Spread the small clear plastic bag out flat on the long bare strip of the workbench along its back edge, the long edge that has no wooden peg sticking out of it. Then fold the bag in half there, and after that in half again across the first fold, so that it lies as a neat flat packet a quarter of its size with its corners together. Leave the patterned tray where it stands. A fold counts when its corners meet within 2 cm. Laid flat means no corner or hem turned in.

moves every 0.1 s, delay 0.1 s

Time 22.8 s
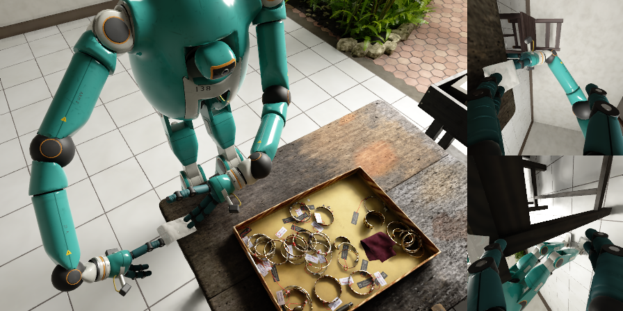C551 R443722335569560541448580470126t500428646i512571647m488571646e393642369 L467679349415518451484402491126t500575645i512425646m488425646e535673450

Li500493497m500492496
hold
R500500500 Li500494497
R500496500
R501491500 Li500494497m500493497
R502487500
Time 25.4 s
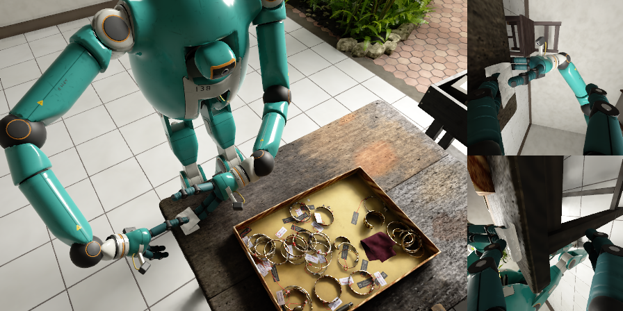C551 R457707343569560541448580469126t500428646i512571647m488571646e384627368 L470680352415517450485401492126t500575645i512426647m488426647e538675454

R502503501 L507503503
L504503502
Lm500493497
Lm500493497
hold
R500501500
R501501499
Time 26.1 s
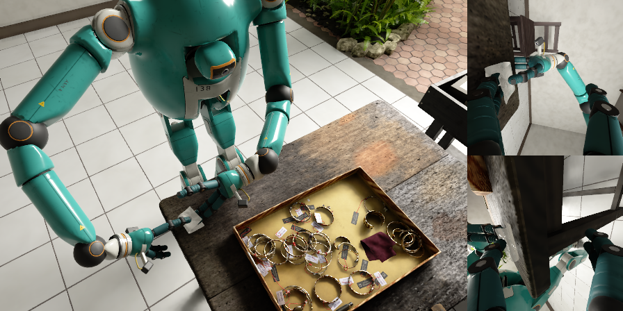C551 R458708344569560541448580470126t500428646i512571647m488571646e384628368 L472679353415517450485401492126t500575645i512426646m488426647e539675455

R503502498
R504502497
R503503497
R502503498
R502502499
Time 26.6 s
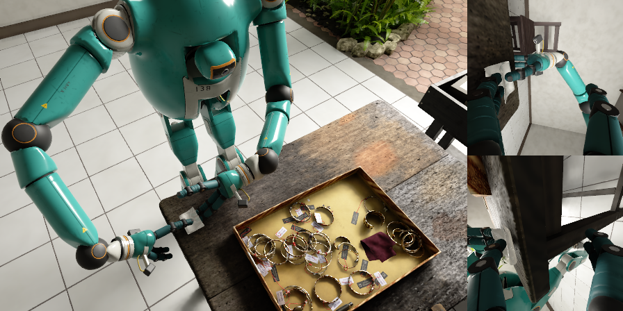C551 R460710343569560541448580470126t500428646i512571647m488571646e386629368 L472679353415517450485401492126t500575645i512426646m488426647e539675455

hold
hold
hold
R500502500
R500504500
R500505500
